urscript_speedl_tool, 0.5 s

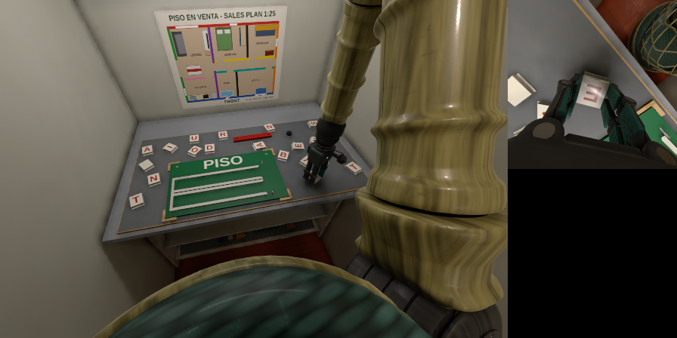R 239 598 508, 0 100 0, -76 0 -64, 44. Head -25 48. Camera 650, 0 74 67, 100 0 0

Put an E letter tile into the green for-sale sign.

speedl(in_tool([-0.140, 0.097, -0.046, -0.01, 0.01, 0.48]), a=5)
rq_move(161)
set_head([0.00, 0.00])
